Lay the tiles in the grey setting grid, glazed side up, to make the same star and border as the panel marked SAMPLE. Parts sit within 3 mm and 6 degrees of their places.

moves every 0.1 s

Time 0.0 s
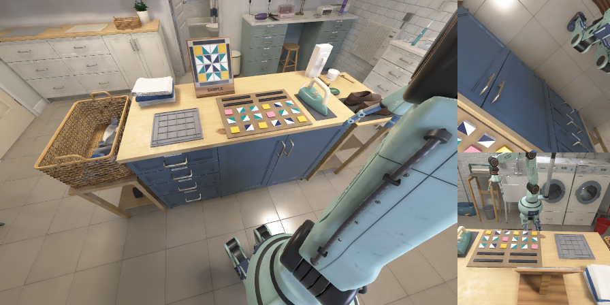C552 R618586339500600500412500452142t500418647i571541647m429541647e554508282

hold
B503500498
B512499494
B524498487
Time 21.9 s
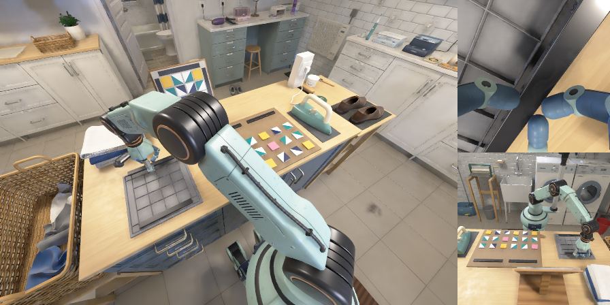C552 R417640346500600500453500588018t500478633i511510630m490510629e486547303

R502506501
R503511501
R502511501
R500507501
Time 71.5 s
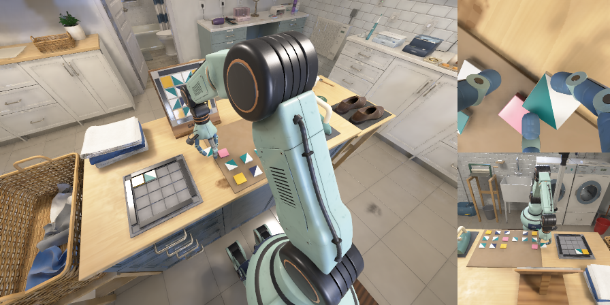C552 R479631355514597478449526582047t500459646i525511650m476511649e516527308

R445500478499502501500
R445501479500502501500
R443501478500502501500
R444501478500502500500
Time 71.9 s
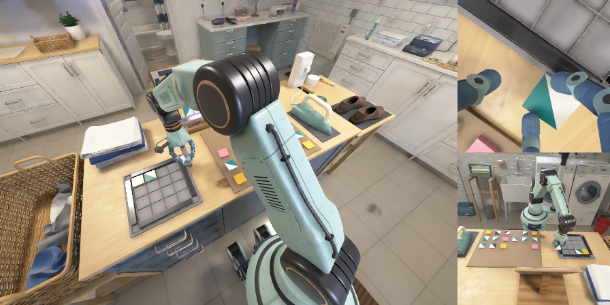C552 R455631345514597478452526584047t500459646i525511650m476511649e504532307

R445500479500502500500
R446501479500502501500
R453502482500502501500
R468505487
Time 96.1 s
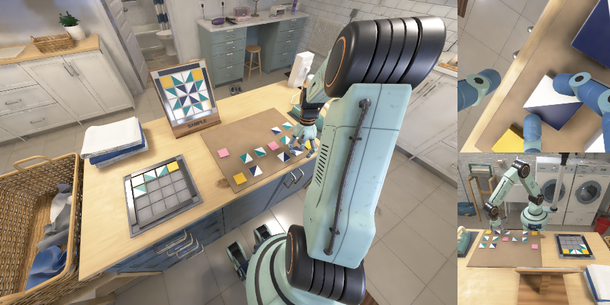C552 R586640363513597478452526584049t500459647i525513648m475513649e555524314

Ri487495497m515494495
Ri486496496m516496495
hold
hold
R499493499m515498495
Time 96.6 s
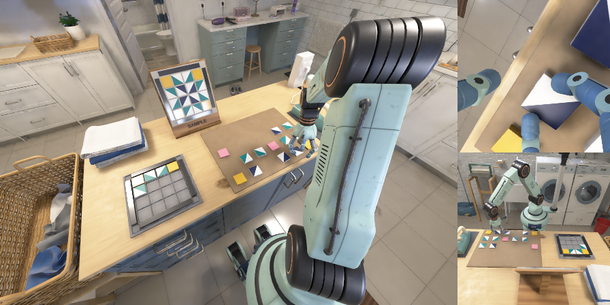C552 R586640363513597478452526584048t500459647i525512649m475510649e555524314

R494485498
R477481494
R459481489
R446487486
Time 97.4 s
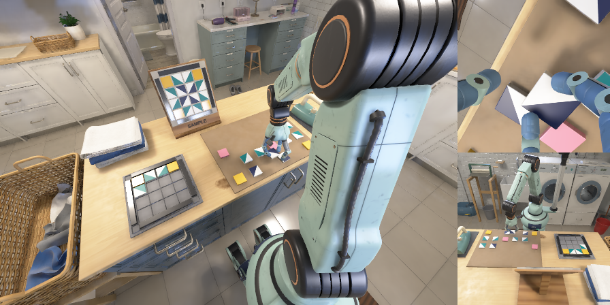C552 R554631354514597478452526584048t500459647i525512649m476510649e541515300

R438500483
R438500484
R438500483499501501500
R437500483
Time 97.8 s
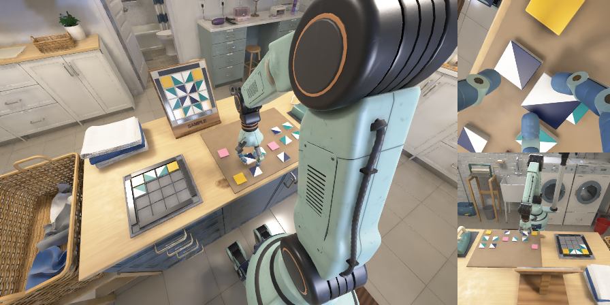C552 R526631346514597478453526584048t500459647i525512649m476510649e533514296

R438501484
R438501484
R438500483
R439500483500501502500
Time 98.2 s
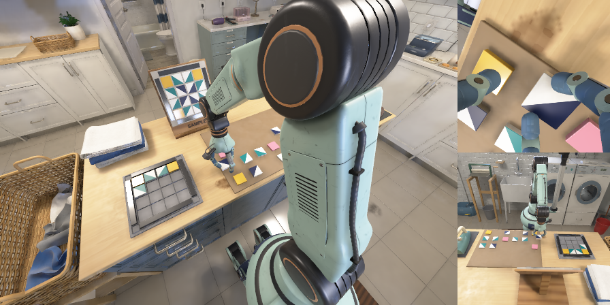C552 R496631338514596478453526584048t500459647i525512649m476510649e525516296

R438501483
R438501483
R438500483499501501500
R437500484
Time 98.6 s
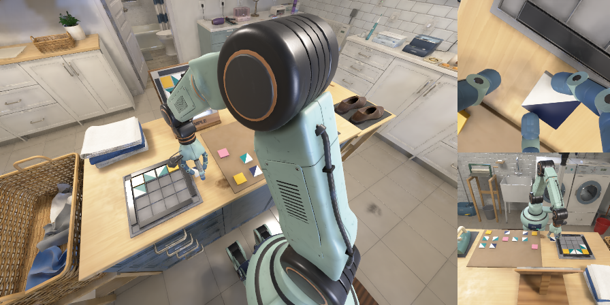C552 R469631331513597478454526585048t500459647i525512649m476510649e513521297

R438501484
R439501483
R439501483500501501500
R442502484
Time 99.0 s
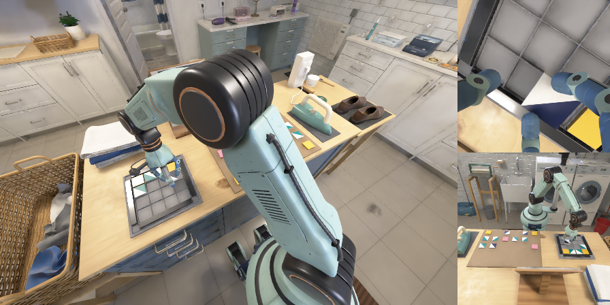C552 R445631324513596477454526585048t500459647i525512649m476510649e498530298

R447503486
R462505490
R479507495
R491505498
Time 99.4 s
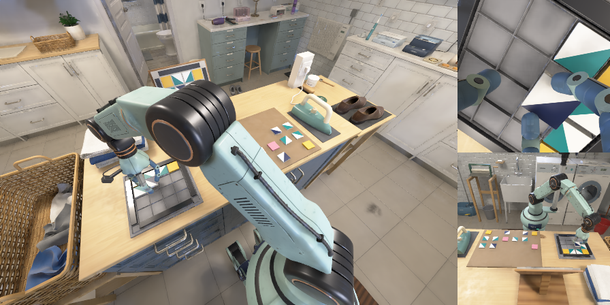C552 R425633319513597477454526585048t500459647i525512649m476510649e488539297

hold
hold
hold
R501508501500499501500
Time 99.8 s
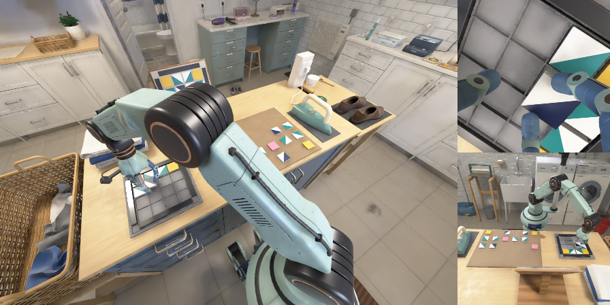C552 R424634319512597477454526585048t500459647i525512649m476510649e488540297

R502515501
R501513501500499500500
R500508500
R500505500
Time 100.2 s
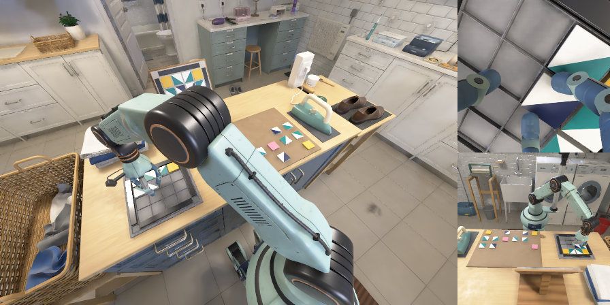C552 R425639319512597477453526584048t500459647i525512649m476510649e487541298

R501504500
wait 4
Ri489498497m510498497
Ri496499499m504500499
R500500499t500499500i501501500m499501500
Rt500496500i503502500m497502500
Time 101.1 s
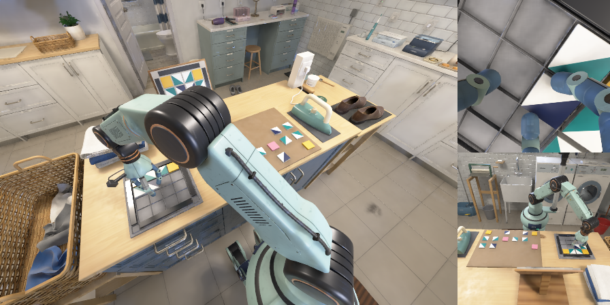C552 R425640319512597477453526584048t500459647i525511649m475510649e487541298

R500499500t500494500i505503500m495503500
R500497500t500493500i516511498m486510498
R502491501t500498500i516511497m489509498
R507486502t500503500i513511496m493507498
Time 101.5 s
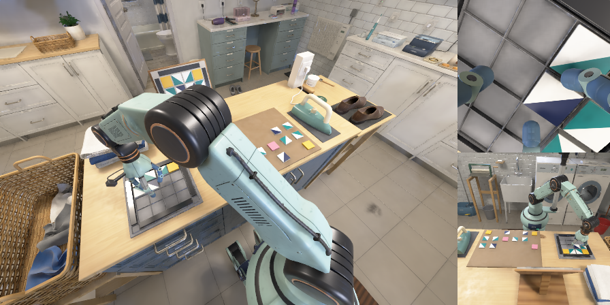C552 R425638319512597477453526584069t500452647i536519648m465518648e487540298

R523483506t500507500i502503498m499503499
R540484510i497499500
R552489513i495497501
R558495514500499499500
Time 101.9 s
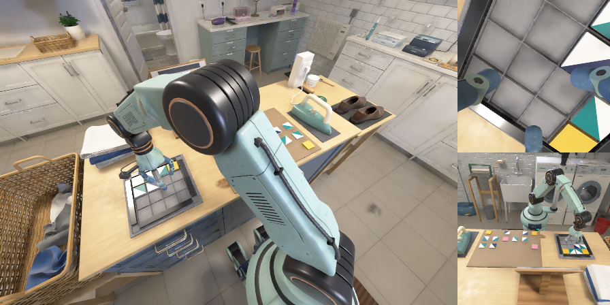C552 R441632323512597478453525584068t500459647i538522646m464521647e498530297

R559499515
R559500515
R560500514
R558499514500499499500
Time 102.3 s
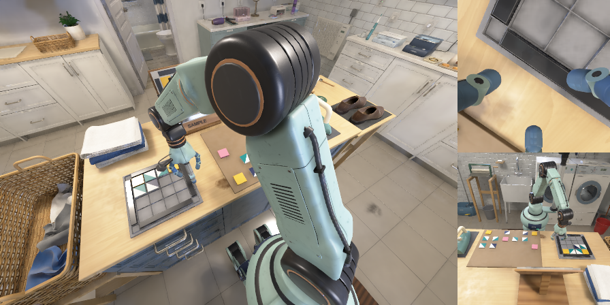C552 R467631329512597478452525584067t500459647i536521646m464521647e513521297

R559499514
R558500515
R560500515500499499500
R560500515
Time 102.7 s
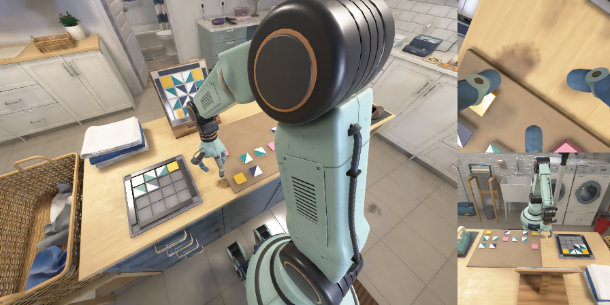C552 R490631334512597477451526584067t500459647i536521646m464521647e524516295

R560500515
R559500515
R559500515500499499500
R559500515
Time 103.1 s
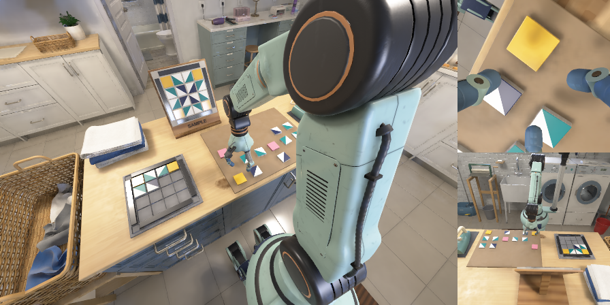C552 R520631341512597477451526583067t500459647i536521646m464521647e533514294

R559500515
R560500515
R560500515501499499500
R558500515
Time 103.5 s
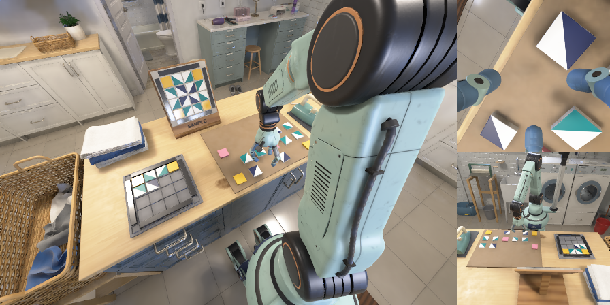C552 R542631346512597477450526583067t500459647i536521646m464521647e540514296

R557502515
R551505514500499498500
R535509510
R519510505
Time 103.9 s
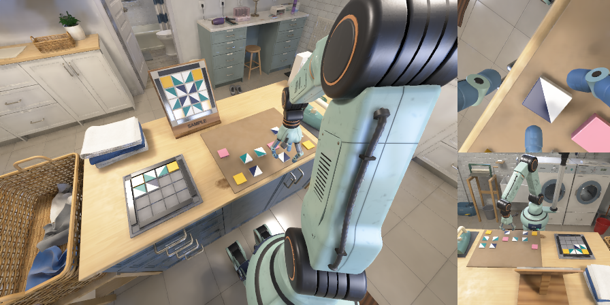C552 R566633352513597478449526582067t500459647i536521646m464521647e546516302

R508506503
hold
hold
hold
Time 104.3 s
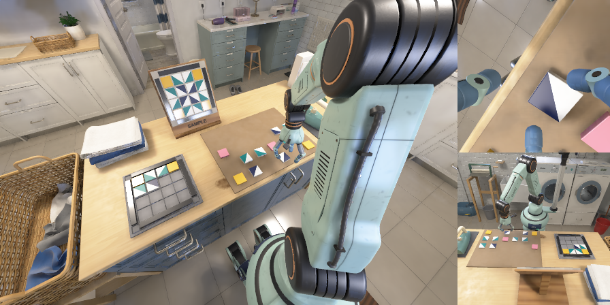C552 R569635353514597478449526582067t500459647i536521646m464521647e546517304

R501507500
R502514501
R501512501
R500508500
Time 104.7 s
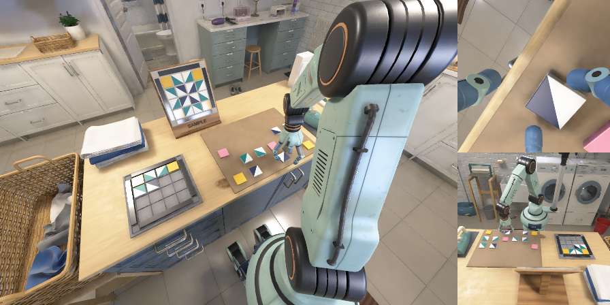C553 R569639353514597478449526582067t500459647i536521646m464521647e547518306

hold
hold
hold
Ri492495502m509495501
Rm509495502
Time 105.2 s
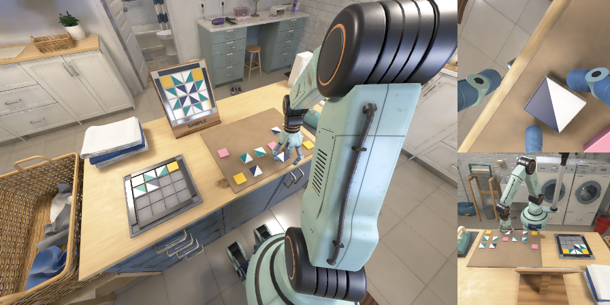C552 R569640353514597478449526582065t500459647i535520647m465520647e547519307

Ri491495501m509495501
Ri489494499m510494500
Ri488493499m512493499
Ri488494498m512494498
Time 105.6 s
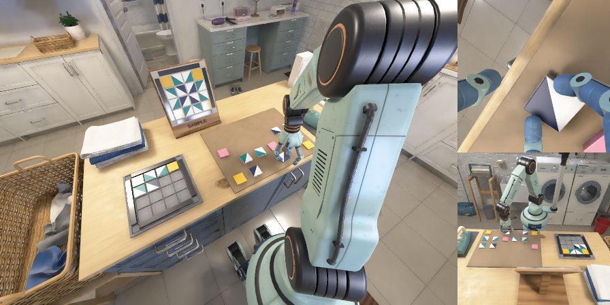C552 R569640353514597478449526582049t500459647i525514648m475513649e547519307

Ri487494498m514494497
Ri486495496
Rm513497496
Ri486497496
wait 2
